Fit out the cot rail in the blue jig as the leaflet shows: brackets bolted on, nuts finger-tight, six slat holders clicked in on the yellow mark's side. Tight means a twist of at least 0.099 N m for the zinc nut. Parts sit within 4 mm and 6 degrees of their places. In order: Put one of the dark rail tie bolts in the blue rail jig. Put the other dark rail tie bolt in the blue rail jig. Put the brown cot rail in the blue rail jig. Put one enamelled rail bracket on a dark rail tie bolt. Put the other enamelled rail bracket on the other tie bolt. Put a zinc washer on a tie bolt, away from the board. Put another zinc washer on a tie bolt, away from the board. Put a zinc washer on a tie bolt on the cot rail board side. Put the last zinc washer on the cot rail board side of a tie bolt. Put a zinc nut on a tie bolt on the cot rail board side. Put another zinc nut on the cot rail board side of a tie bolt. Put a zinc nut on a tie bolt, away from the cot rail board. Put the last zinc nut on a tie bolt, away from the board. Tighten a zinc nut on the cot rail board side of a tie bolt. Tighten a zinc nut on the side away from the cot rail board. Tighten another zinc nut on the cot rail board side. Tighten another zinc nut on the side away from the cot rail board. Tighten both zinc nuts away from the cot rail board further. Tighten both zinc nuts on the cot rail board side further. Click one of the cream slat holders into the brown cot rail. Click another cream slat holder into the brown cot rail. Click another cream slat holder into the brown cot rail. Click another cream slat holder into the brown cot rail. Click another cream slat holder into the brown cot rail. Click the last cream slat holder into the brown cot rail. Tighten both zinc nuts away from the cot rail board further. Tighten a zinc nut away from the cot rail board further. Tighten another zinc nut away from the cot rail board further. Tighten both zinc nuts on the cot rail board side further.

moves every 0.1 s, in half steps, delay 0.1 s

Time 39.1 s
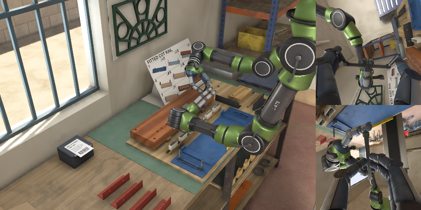C533 R550699590531550419593500536003t500490645i512511647m488510647e621668593 L554705581574480564481585549123t500571645i512431646m488431646e586689486

Lt500473504i500518505m500519504
Li500518504m500519504
Li500519504m500520504
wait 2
Rt500508497i500493497m500493497
Rt500499500i500499500m500499500
Rt500498500i500502500m500502500
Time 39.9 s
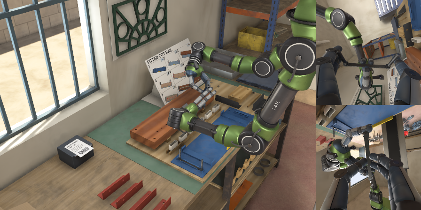C533 R550699590531550419593500536004t500490646i512511647m488511647e621668593 L554705581574480564481585549117t500567646i512432647m488432647e586689486

Rt500497500i500503500m500503500
Rt500497500i500504500m500504500
Rt500492500i500507500m500508500
Rt500485500i500515500m500515500
Rt500478500i500522500m500522500
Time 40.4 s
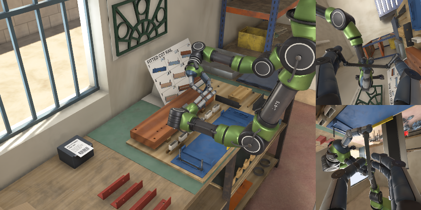C533 R550699590531550419593500536016t500483646i512516647m488517647e621668593 L554705581574480564481585549117t500567646i512432647m488432647e586689486

Rt500474500i500526500m500526500
Rt500477500i500523500m500523500
Rt500485499
Ri500508499
hold
